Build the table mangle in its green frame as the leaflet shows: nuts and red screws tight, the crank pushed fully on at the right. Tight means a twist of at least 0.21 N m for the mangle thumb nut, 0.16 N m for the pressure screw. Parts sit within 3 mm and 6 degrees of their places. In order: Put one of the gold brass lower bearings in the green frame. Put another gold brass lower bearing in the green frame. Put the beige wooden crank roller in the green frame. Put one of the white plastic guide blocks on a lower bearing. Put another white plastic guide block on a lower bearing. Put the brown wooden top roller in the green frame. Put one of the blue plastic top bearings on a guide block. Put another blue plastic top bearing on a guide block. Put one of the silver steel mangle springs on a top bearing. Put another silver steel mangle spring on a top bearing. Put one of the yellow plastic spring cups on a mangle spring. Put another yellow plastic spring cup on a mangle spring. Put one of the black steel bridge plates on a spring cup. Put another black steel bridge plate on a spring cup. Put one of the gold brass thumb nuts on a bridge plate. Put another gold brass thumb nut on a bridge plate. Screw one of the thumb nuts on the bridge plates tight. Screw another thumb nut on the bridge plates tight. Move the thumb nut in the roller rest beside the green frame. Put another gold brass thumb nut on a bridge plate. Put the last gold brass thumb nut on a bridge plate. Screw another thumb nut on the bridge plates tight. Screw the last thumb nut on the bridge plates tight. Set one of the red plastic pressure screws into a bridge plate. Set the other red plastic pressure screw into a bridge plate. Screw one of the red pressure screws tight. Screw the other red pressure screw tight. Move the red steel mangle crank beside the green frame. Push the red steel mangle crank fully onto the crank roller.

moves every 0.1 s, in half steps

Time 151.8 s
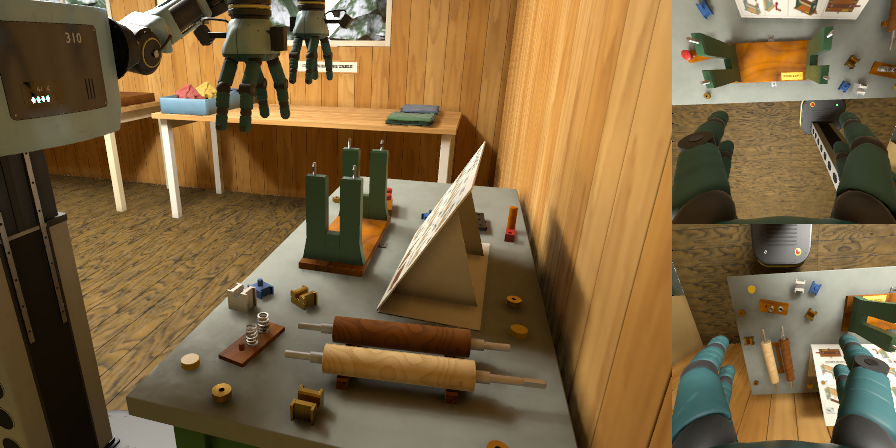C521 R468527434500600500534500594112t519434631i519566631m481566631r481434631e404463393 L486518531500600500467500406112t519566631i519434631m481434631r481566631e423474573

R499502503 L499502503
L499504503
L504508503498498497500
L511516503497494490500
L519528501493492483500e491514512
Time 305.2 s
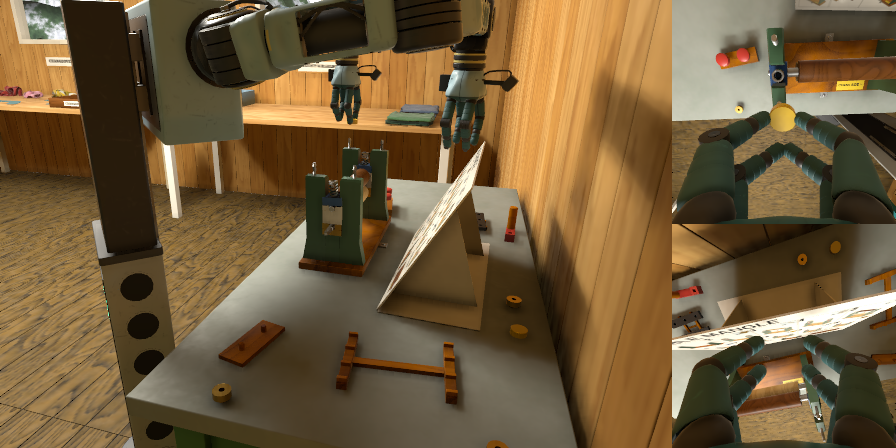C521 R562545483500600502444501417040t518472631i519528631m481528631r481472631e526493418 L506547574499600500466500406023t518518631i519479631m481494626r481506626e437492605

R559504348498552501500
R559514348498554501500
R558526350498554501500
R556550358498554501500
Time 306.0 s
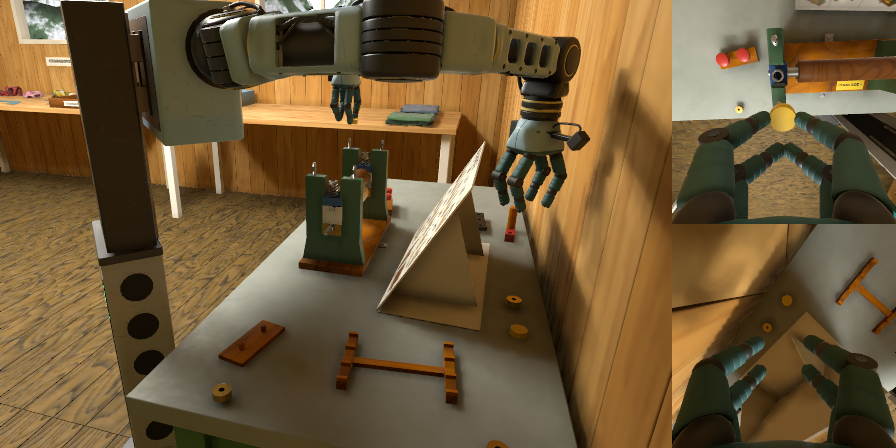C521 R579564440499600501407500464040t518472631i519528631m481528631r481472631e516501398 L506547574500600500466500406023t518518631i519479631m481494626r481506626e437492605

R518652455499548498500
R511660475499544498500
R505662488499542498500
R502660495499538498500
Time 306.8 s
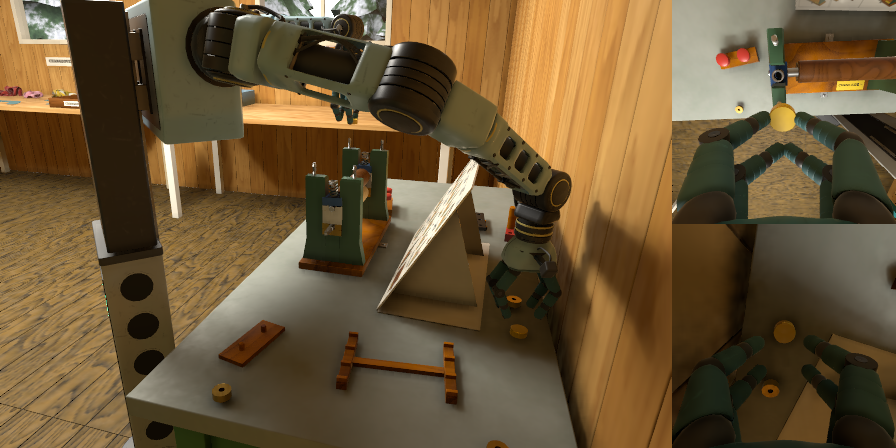C521 R580610436499600501400499502040t518472631i519528631m481528631r481472631e522516409 L506547574500600500466500406023t518518631i519479631m481494626r481506626e437492605

hold
hold
hold
hold
hold
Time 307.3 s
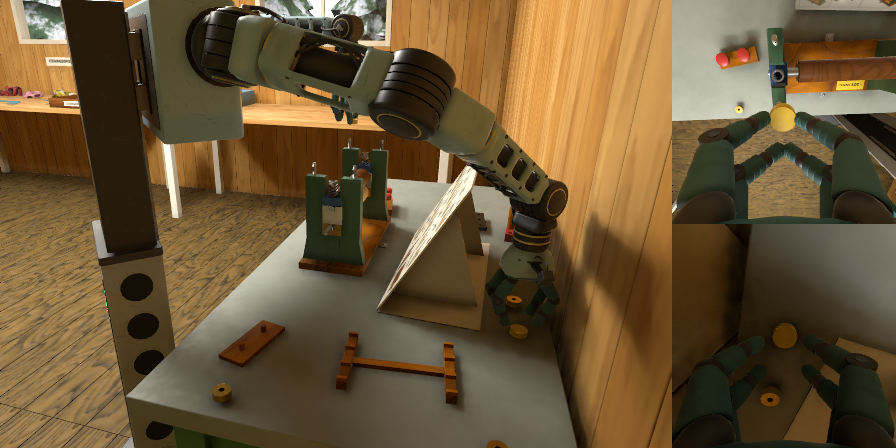C521 R580614436500600501400500503040t518472631i519528631m481528631r481472631e522518410 L506547574499600500466500406023t518518631i519479631m481494626r481506626e437492605

hold
R502504499
R503504498
hold
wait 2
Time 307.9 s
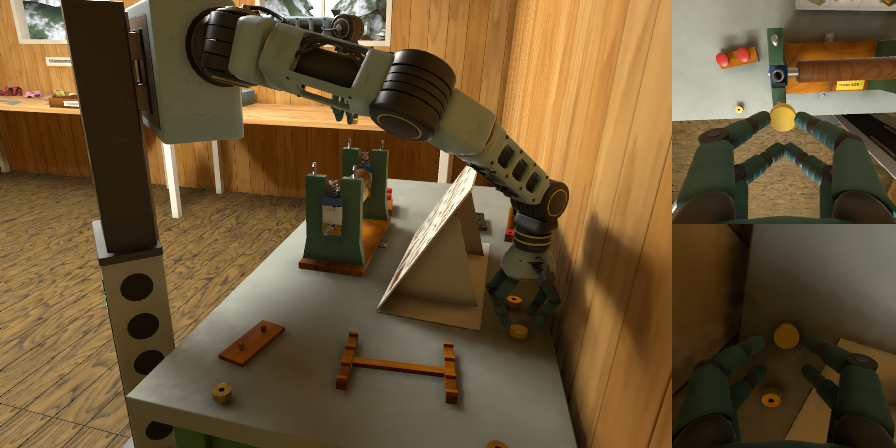C521 R581614436500600501400500503040t518472631i519528631m481528631r481472631e522518411 L506547574499600500466500406023t518518631i519479631m481494626r481506626e437492605

R497512499
R496520500
R496526500
R498524501499500498500
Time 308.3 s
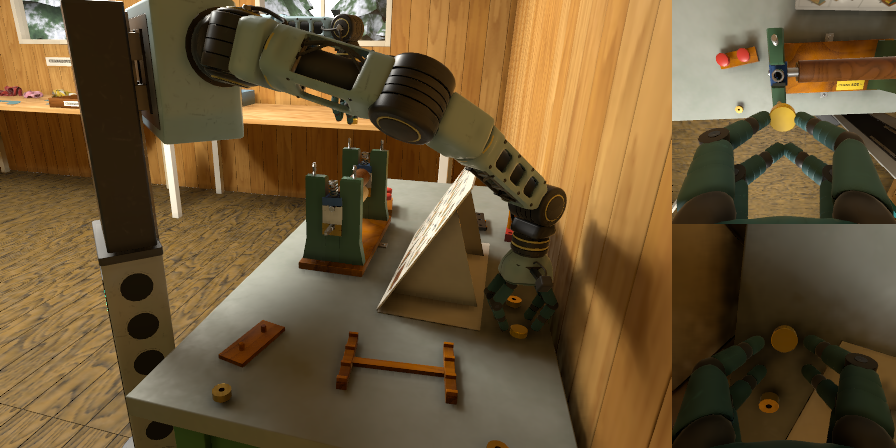C521 R580617436500600501400500503040t518472631i519528631m481528631r481472631e522519411 L506547574499600500466500406023t518518631i519479631m481494626r481506626e437492605

R500518500
hold
hold
hold
Rt500505500i500494500m500494500r500506500
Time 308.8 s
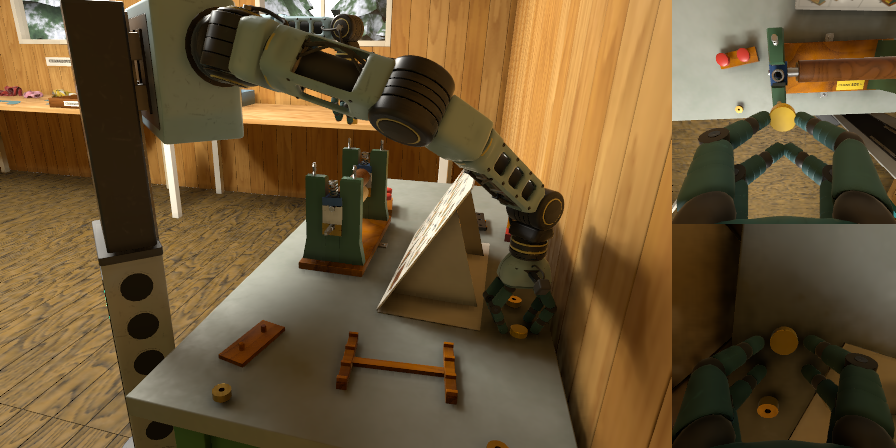C521 R580618436500600500400500503040t518472631i519528631m481528631r481472631e523520412 L506547574500600500466500406023t518518631i519479631m481494626r481506626e437492605

Rt500512500i500488500m500488500r500512500
Rr500512500
Rt500511500i500489500m500488500r500511500
Rt500502499i500494498m500496498r500504498
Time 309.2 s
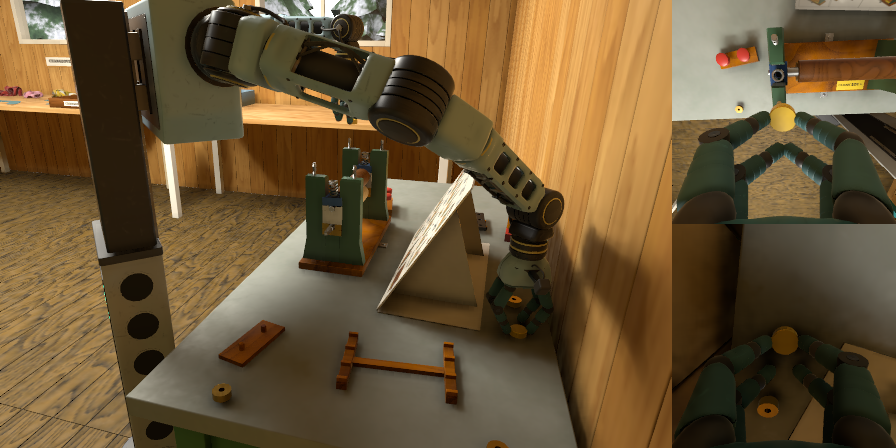C521 R580618436500600500400500503025t518481632i519522632m481517631r481483631e523520412 L506547574500600500466500406023t518518631i519479631m481494626r481506626e437492605

Rt500506496i500486494m500491495r500509495
Rt500511494i500478490m500485492r500515492
hold
R499498498t500515496i500479492m500489496r500511496 L503504498
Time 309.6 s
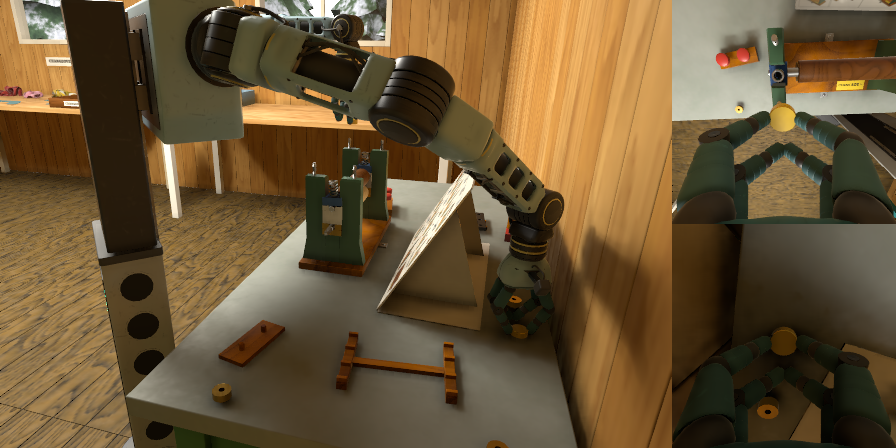C521 R580618436500600500400500503023t518480630i519519630m481507626r481494626e523520412 L506547574499600500466500406023t518518631i519479631m481494626r481506626e437492605

R499472498m500494498r500506498 L520516495500496500500
R499438498501496502500e495460471 L540532494500492500500
R501398497501488502500t500514495r500506497e486442455 L551544492502492499500
R501368497501480502500e479438447 L548548491502494499500
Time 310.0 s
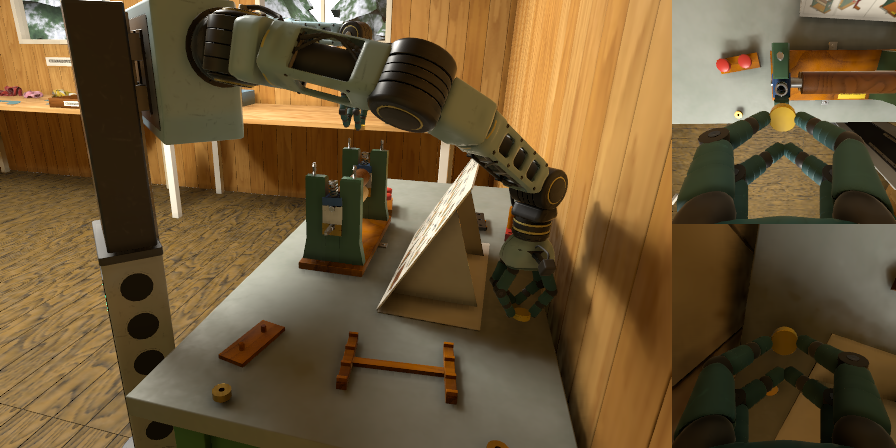C521 R580610436500600500400500501023t518481631i519520631m481506627r481494626e522514408 L511551573499600500469500405023t518518631i519479631m481494626r481506626e442493602

R501348497501474502500e475438448 L531536494
R499340498501470502500 L514520497501498497500
R497338499498468501500
R494338501498464501500
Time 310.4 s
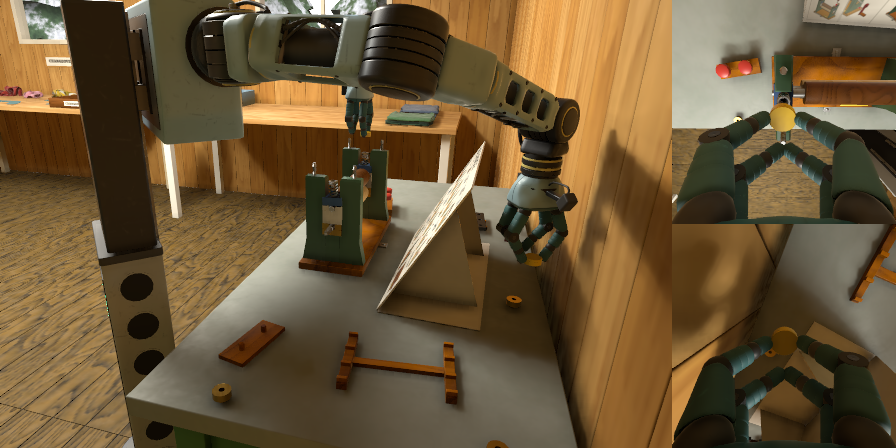C521 R580580436501600500402501482023t518481631i519520631m481506627r481494626e517505399 L515555573500600500471500404023t518518631i519479631m481494626r481506626e445495601

R486340508499462503500
R473344517499460503500
R452354534499460503500
R430370551499458503500
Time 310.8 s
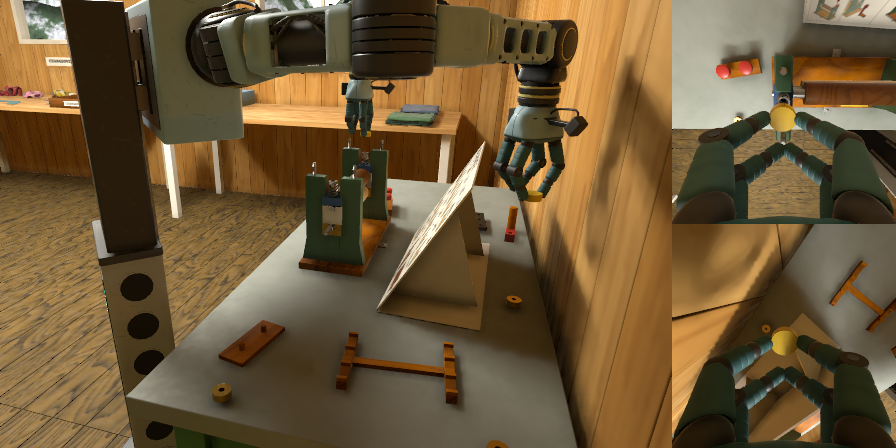C521 R575553440501600500408501461023t518481631i519520631m481506627r481494626e513500395 L515555573500600500471500404023t518518631i519479631m481494626r481506626e445495601

R408398568499458503500
R389426581499458503500
R378458589499458503500
R371482593499456503500e503488505
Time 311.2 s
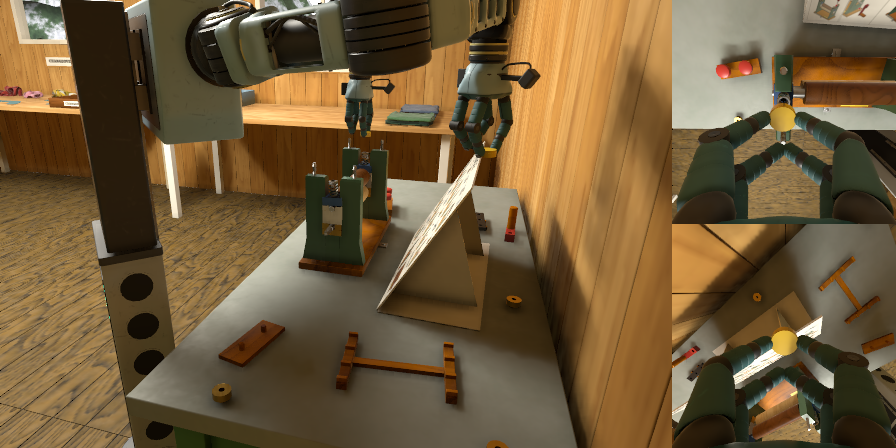C521 R556541454501600500420501440023t518481631i519520631m481506627r481494626e511498393 L515555573500600500471500404023t518518631i519479631m481494626r481506626e445495601

R366502596500456504500e510484513
R367512598500456504500e519484521
R366516596502458503500e526482534
R367516598502460503500e535474549
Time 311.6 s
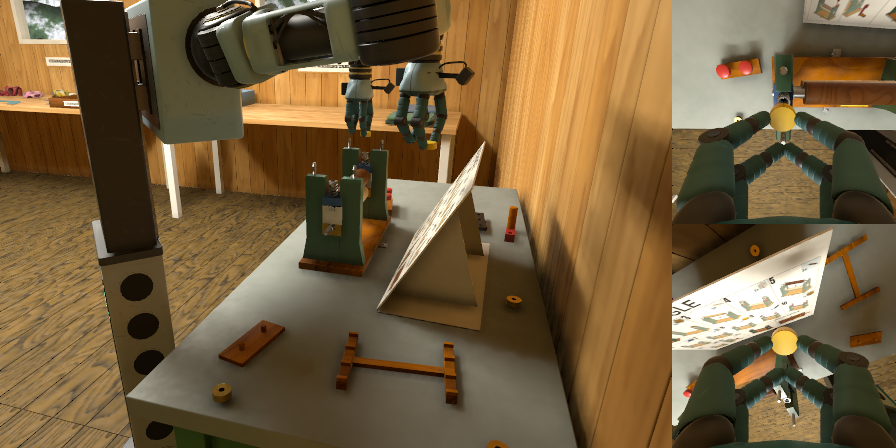C521 R534542471501600500438501422023t518481631i519520631m481506627r481494626e514495396 L515555573500600500471500404023t518518631i519479631m481494626r481506626e445495601

R367518598502462503500e543472568
R367520598502462503500
R366522596502464503500
R368526595502466503500
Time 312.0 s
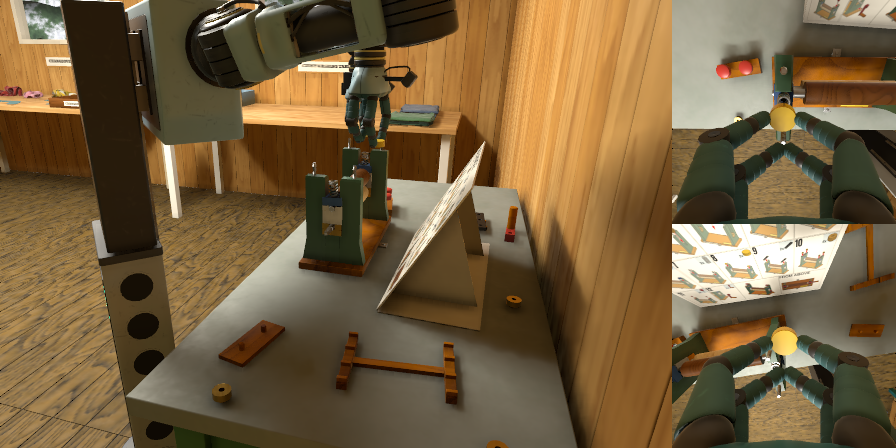C521 R515544485501600500454500411023t518481631i519520631m481506627r481494626e522490409 L515555573500600500471500404023t518518631i519479631m481494626r481506626e445495601

R375530589502470503500
R388538579502474503500e531482627
R420550554502480503500
R453558531
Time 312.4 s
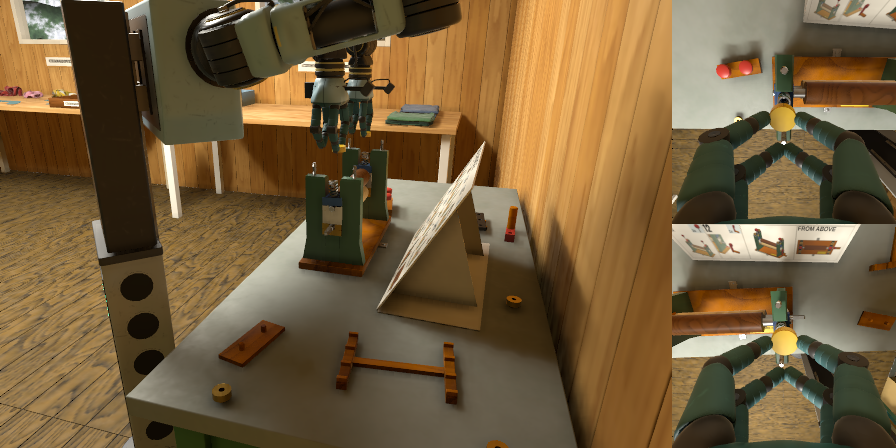C521 R495551500501600499469500405023t518481631i519520631m481506627r481494626e528487430 L515555573500600500471500404023t518518631i519479631m481494626r481506626e445495601

R481546511
R494526501503496501500 L503500496
hold
hold
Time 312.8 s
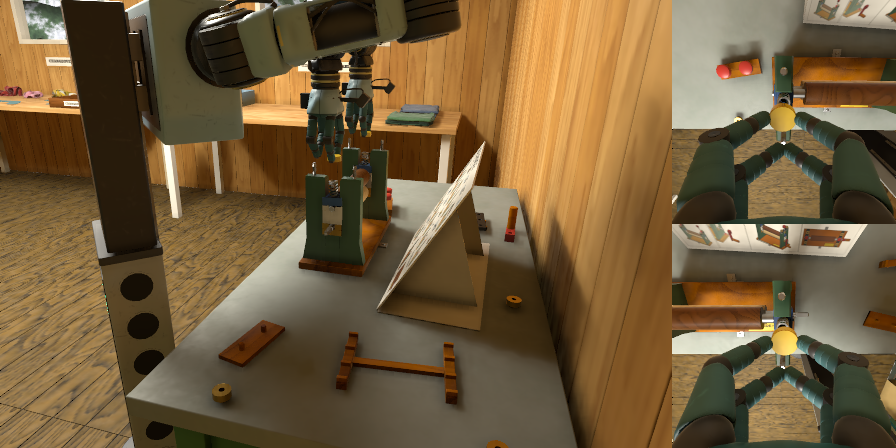C521 R494555501500600500471500404023t518481631i519520631m481506627r481494626e529489434 L515555573500600500471500404023t518518631i519479631m481494626r481506626e445495601

hold
hold
L501502497t500487496m500492503r500508503
hold
Lm500492503r500508503
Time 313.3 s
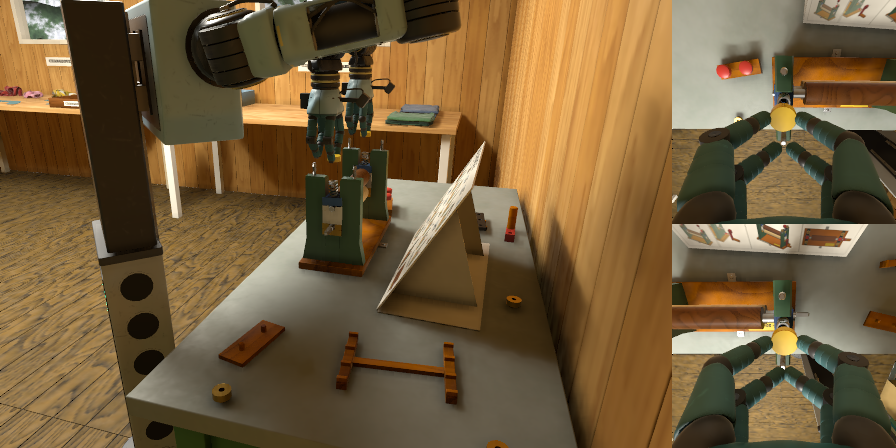C521 R494556501500600501471501404023t518481631i519520631m481506627r481494626e529489433 L515555573500600500471500404023t518518631i519479631m481490628r481510628e445495601

Ri500477491 Lm500492503r500508503
Lm500493502r500508502
Lm500493501
Lm500494500r500506500
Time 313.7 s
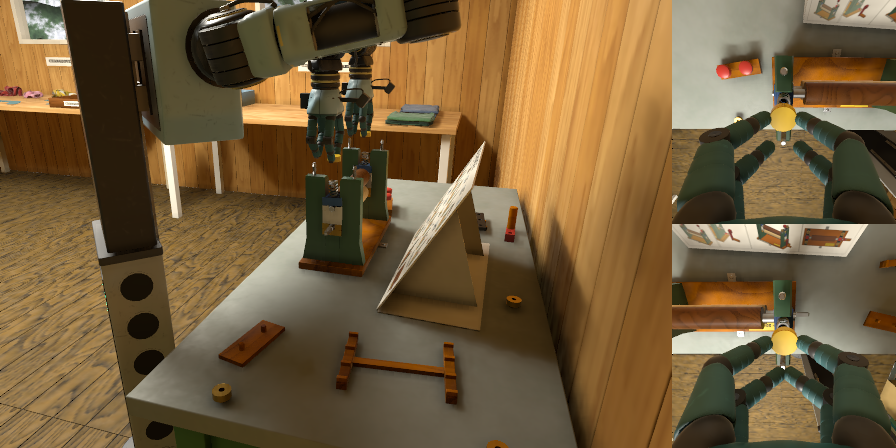C521 R494556501500600501471501404023t518481631i519520631m481506627r481494626e529489433 L515555573500600500471500404023t518519631i519480631m481481631r481519631e445495601

hold
hold
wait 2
Rt500512496i500478491m500508503r500492503
hold
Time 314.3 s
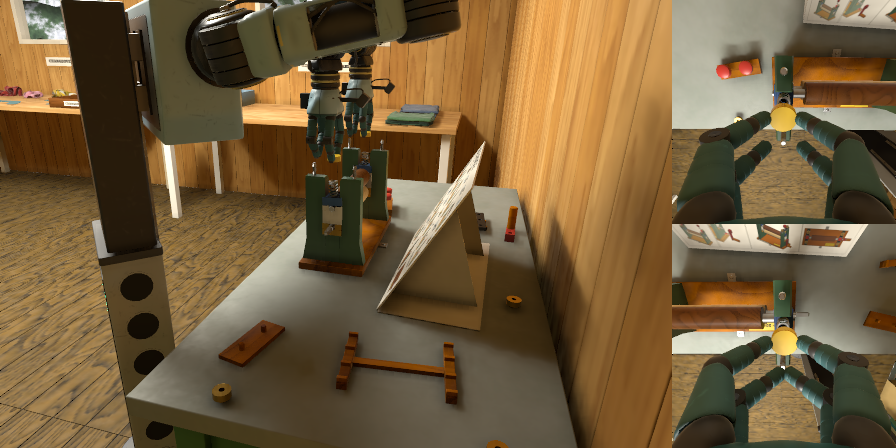C521 R494556501500600501471501404023t518481631i519520631m481506627r481494626e529489433 L515555573500600500471500404023t518519631i519480631m481478630r481522630e445495601

Rm500508503r500492503
Rm500508502r500492502
Rm500507502r500492502
Rm500507501r500493502
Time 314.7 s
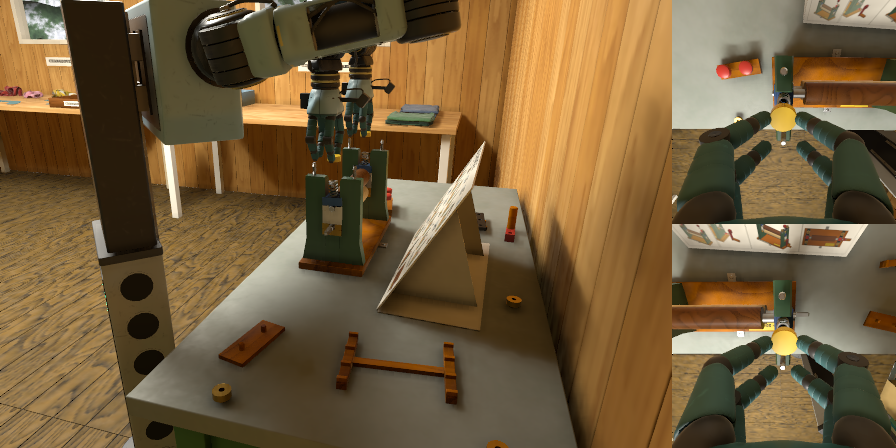C521 R494556501500600501471501404023t518481631i519520631m481516630r481484630e529489433 L515555573500600500471500404023t518519631i519480631m481478630r481522630e445495601

Rm500507501r500493501
hold
hold
hold
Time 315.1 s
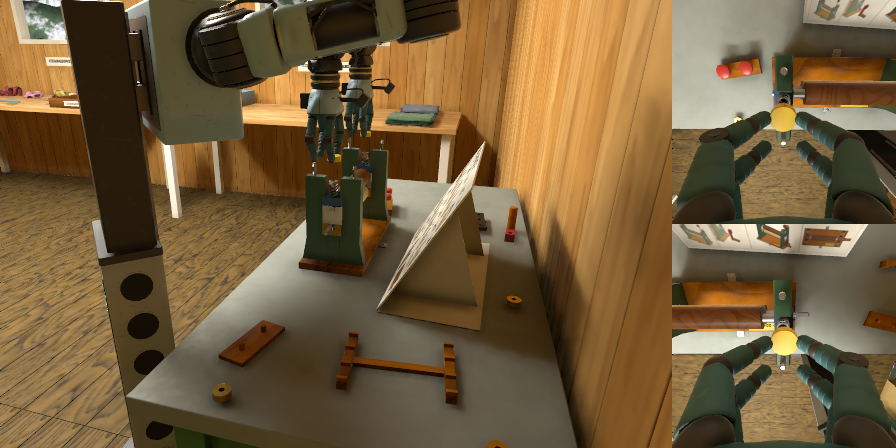C521 R494556501500600501471501404023t518481631i519520631m481523631r481477631e529489433 L515555573500600500471500404023t518519631i519480631m481478630r481522630e445495601

R500510500 L501510497
R500520504497502502500 L501518497498500501500
R502532508485502506500 L504530503484500504500
R502540512471500510500 L505538509471500510500
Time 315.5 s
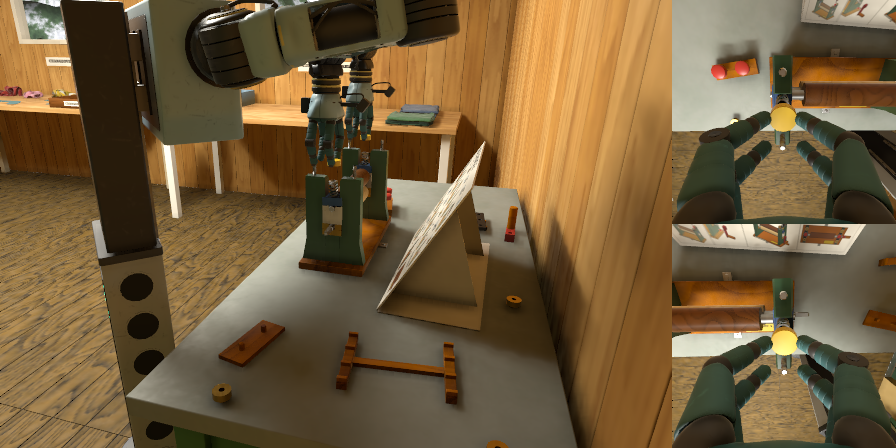C521 R494559502498600496471495405023t518481631i519520631m481523631r481477631e529490436 L515558573499600496471496404023t518519631i519480631m481478630r481522630e445497601

R503544514461500513500 L505544513460500511500
R503544514459500512500 L503544514459500512500
R502536508471500510500 L502536508470500508500
R500526500 L501526502484500504500
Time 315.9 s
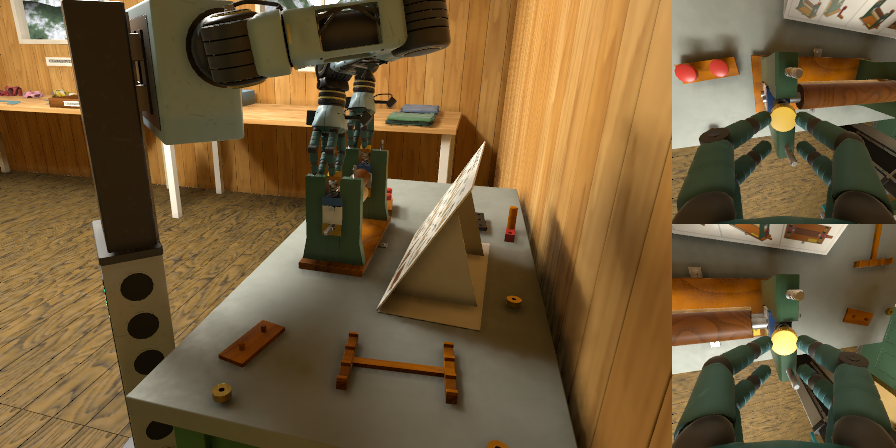C521 R494565504492596475472473408023t518481631i519520631m481523631r481477631e529494449 L516565575492596475472473408023t518519631i519480631m481478630r481522630e445504601

R499516494 L499514494
R497508490 L500508491
R497504490 L499504489
R498504492503500498500 L498504492503500501500
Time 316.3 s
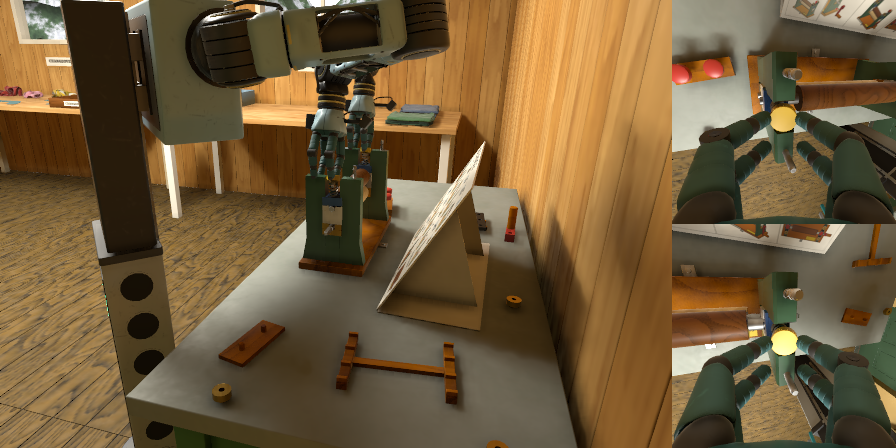C521 R493567503491596474472473408023t518481631i519520631m481523631r481477631e529495450 L516566574492596474472473408023t518519631i519480631m481478630r481522630e446505601

R500506491515500494500 L498504492516500496500
R500508491529500490500 L498506492529500490500
R499508489539500487500 L499508489541500486500
R497508490541500488500 L499508489541500486500
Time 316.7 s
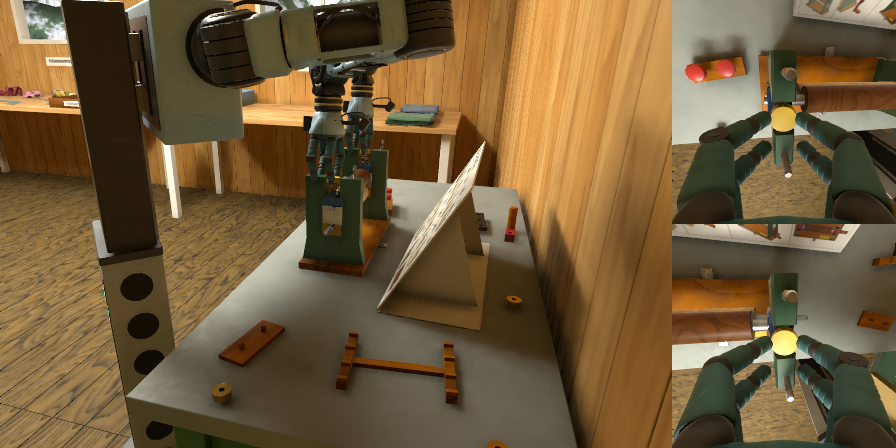C521 R493568502497599490471490405023t518481631i519520631m481523631r481477631e530495443 L515567573497599490471490405023t518519631i519480631m481478630r481522630e445503601

R498508492530500492500 L500508491529500490500
L500506496516500496500
L501506497
R502504499
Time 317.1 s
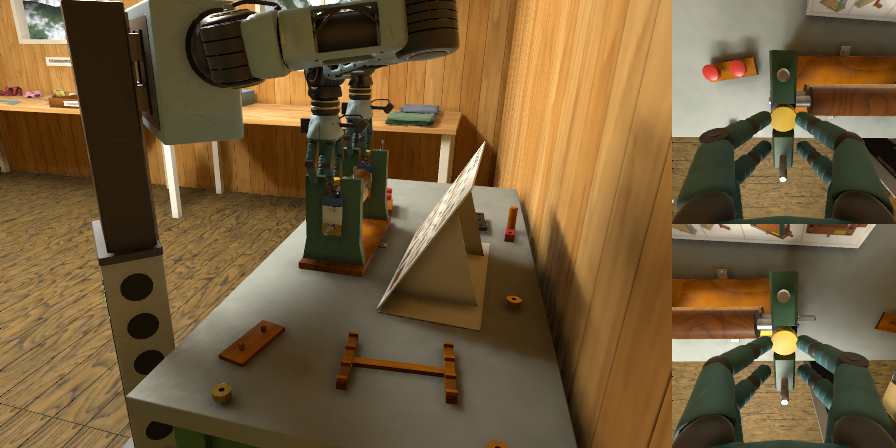C521 R493568501500600500471500404023t518481631i519520631m481523631r481477631e530495437 L515568573500600500471500404023t518519631i519480631m481478630r481522630e446501601

hold
hold
hold
hold
hold
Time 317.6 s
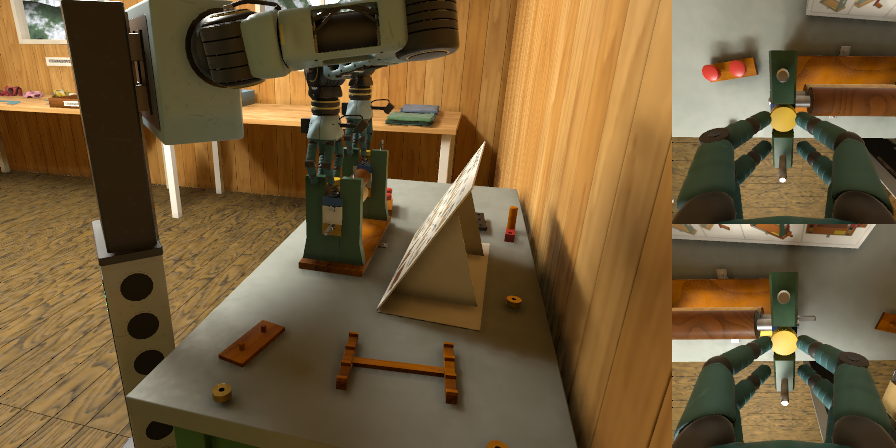C521 R493568501500600500471500404023t518481631i519520631m481523631r481477631e530495437 L515568573500600500471500404023t518519631i519480631m481478630r481522630e446501601

L501504497
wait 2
R499502498502500499500t500506498i500489496m500503500r500497500 L501502497t500493498i500512496m500497500r500503500
Rt500500499i500499500m500501500r500501500 Lt500501500i500501500m500499500r500499500
R502500499t500498500i500502500m500502500r500498500 L501500497t500502500i500498500m500498500r500502500
R502498499t500496500i500504500m500503500r500496500 L501498497t500504500i500496500m500497500r500504500
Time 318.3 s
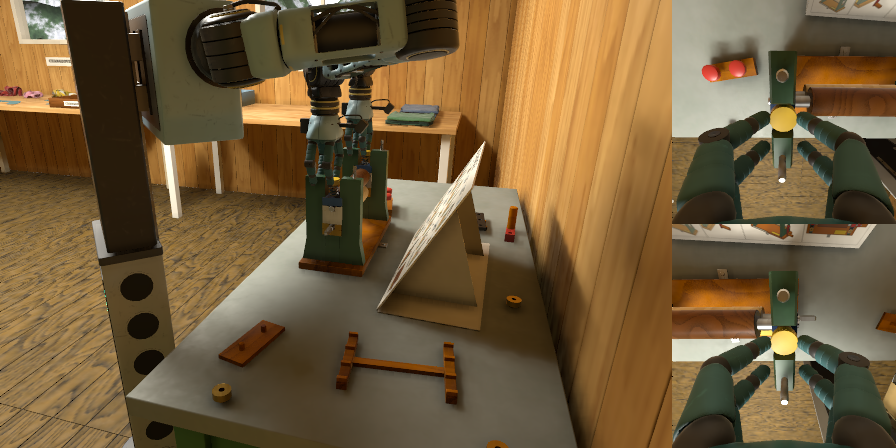C521 R493568501500600501471501404026t518479630i519522631m481525631r481476631e530495437 L515568572500600500471500404026t518520631i519478631m481477631r481523630e446501600

R502496499t500489500i500510500m500508500r500491500 L501494497t500512499i500490499m500491500r500510500
R501494497t500489500i500510500m500506500r500494500 L501486497t500512499i500490499m500493500r500506500
R501490497t500493500i500507500 L502470499t500508500i500493500
R501484497e498484497 L501450497t500502500r500501500
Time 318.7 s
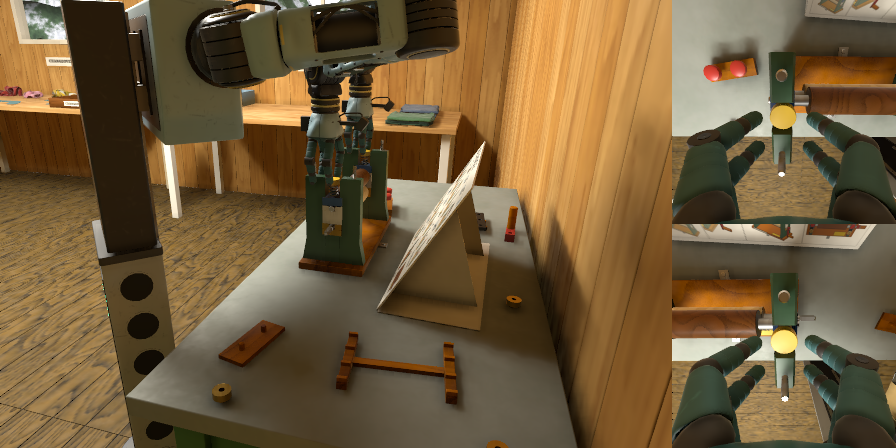C521 R493567501500600501471501404045t518469631i519530631m481531631r481470631e530494436 L515566572500600500471500404046t518532631i519469631m481470631r481530631e446500601

R499472498r500499500 L502424495500506500500
R501458497 L504408486500514500500
R507444496500506500500 L509424456500524500500i500501500
R516436496500516500500 L516456418501536502500e539476467
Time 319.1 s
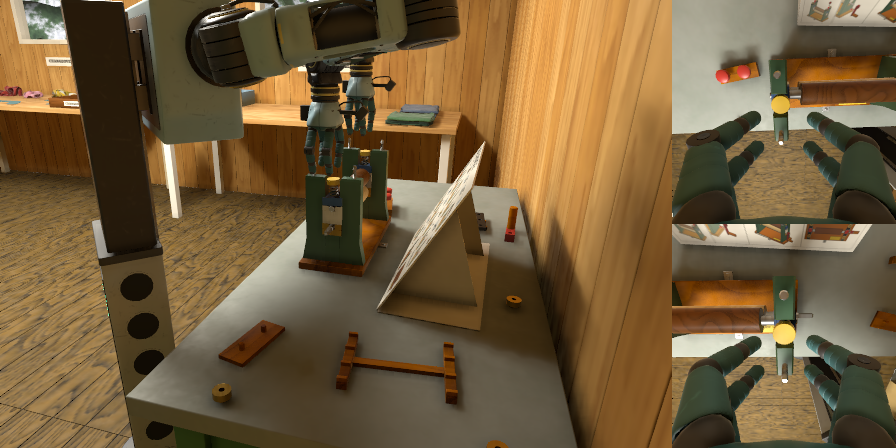C521 R494560501500600501470501405046t518469631i519531631m481531631r481469631e529491435 L516552570501600500465500406047t518531631i519468631m481469631r481530631e446495600

R527438494500534500500 L522500380501548502500e560488448
R535444492500548500500 L526536359501558502500
R537452493500550500500 L527562352500562500500
R533460493500544500500 L525578357500562500500
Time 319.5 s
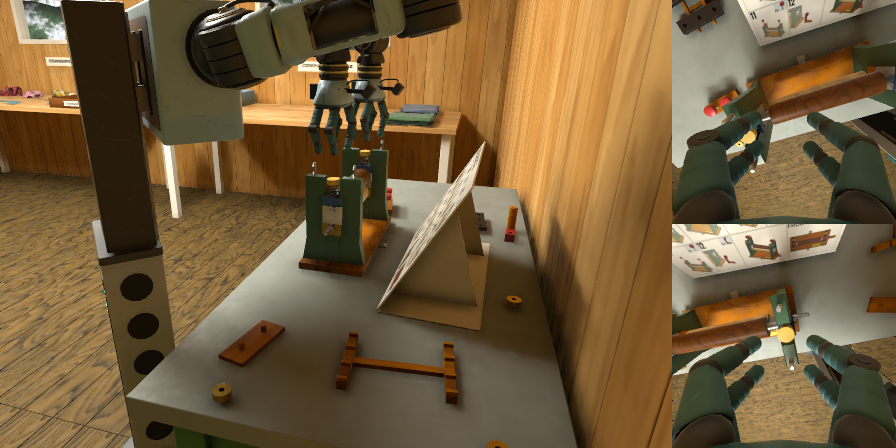C521 R498551501500600501452501412046t518469631i519531631m481531631r481469631e528487430 L519554552500600501442500419046t518531631i519469631m481469631r481530631e457495590

R523476496500528500500 L521586383499554498500
L514584414499540498500
L509560451499524498500
L503534477
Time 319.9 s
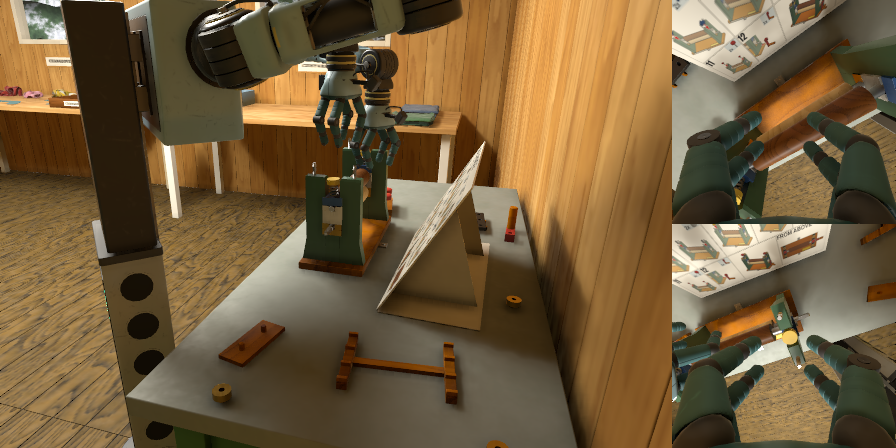C521 R501547500500600501439501421046t518469631i519531631m481531631r481469631e527486428 L523568533499600501420500440046t518531631i519469631m481469631r481530631e465501580

hold
R499502498
hold
hold
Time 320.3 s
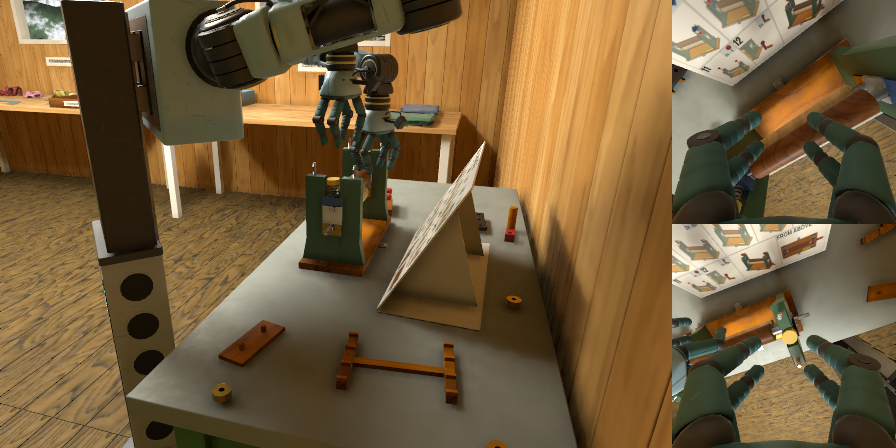C521 R501547500501600501439501421046t518469631i519531631m481531631r481469631e527486428 L523569532500600501419500442046t518531631i519469631m481469631r481530631e465502579

B501501498
B504506494
B509513487
B514520479
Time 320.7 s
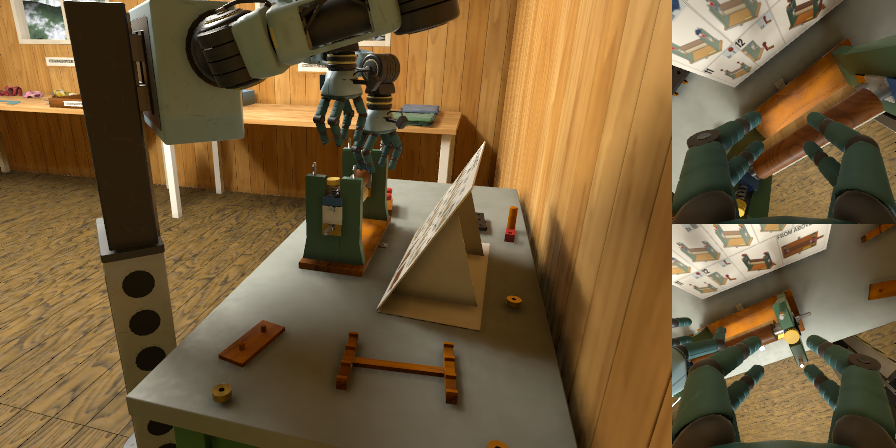C521 R502547501501600501437501422046t518469631i519531631m481531631r481469631e526486429 L524569532500600501418501443046t518531631i519469631m481469631r481530631e467502582

B519527472
B523533466
B527538459
B531543454
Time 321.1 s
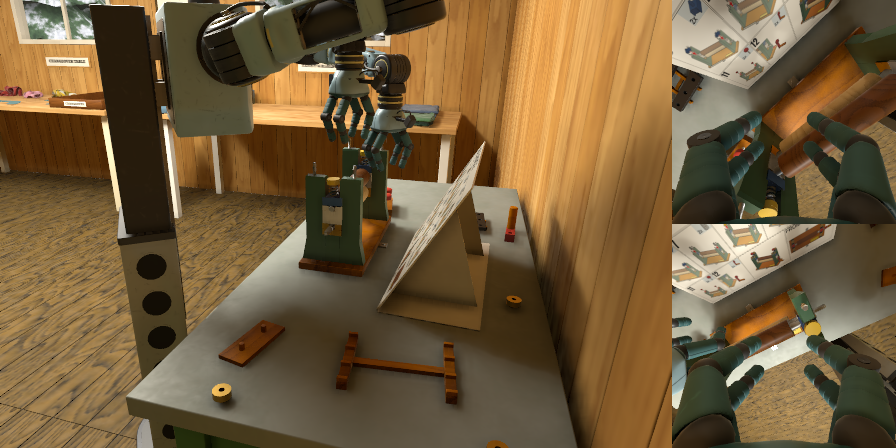C521 R506547511501600501429501430046t518469631i519531631m481531631r481469631e523486434 L532570539500600501412500453046t518531631i519469631m481469631r481530631e479502592

B535547449
B537551445
B540554442
B542557439
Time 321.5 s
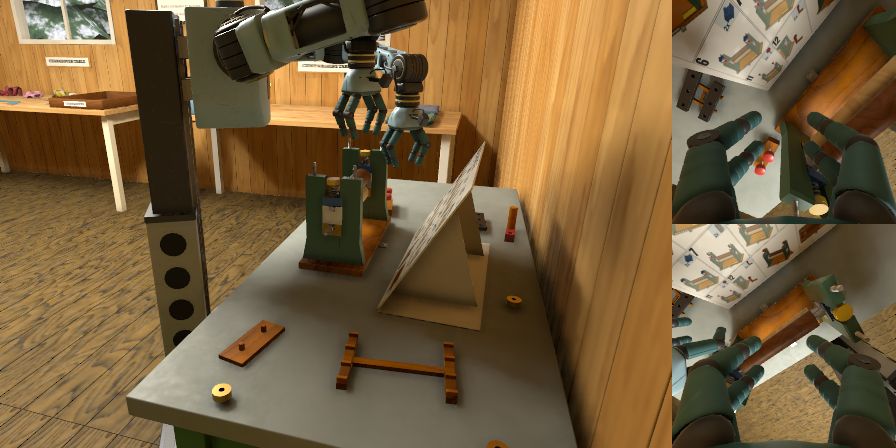C521 R514547524501600500418501442046t518469631i519531631m481531631r481469631e518486444 L544569547500600500405500468046t518531631i519469631m481469631r481530631e500502607

B543558438
B543559437
B543558437
B543557437
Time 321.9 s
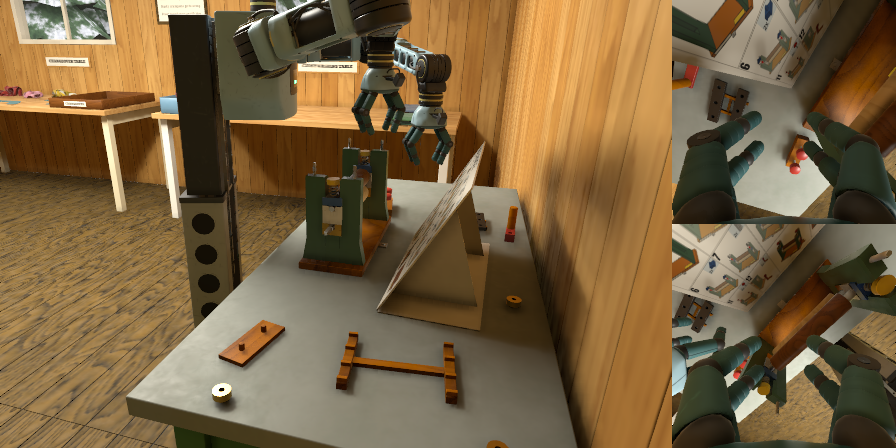C521 R526547535501600500409501458046t518469631i519531631m481531631r481469631e514486456 L560570553500600500401500486046t518531631i519469631m481469631r481530631e527502619

B541555439
B539553443
B536550447
B533547451
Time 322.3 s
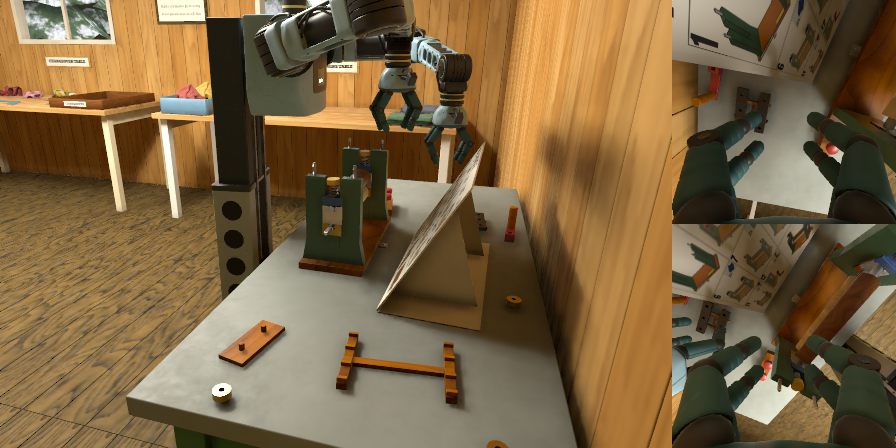C521 R536547543501600500403501474046t518469631i519531631m481531631r481469631e513486469 L573569555501600501400501503046t518531631i519469631m481469631r481530631e553501628

B530542455
B527537461
B522531468
B517524475
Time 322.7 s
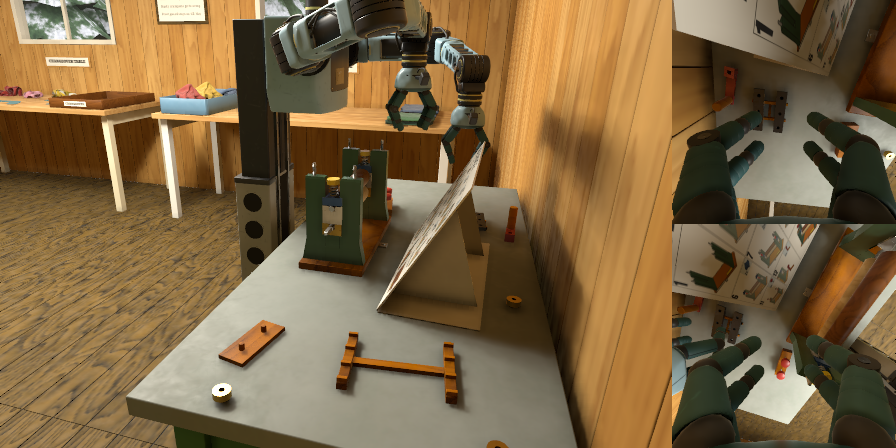C521 R547547548500600500401500485046t518469631i519531631m481531631r481469631e514486478 L584570556500600500401500513046t518531631i519469631m481469631r481530631e572502631

B512517481
B508511488
hold
hold
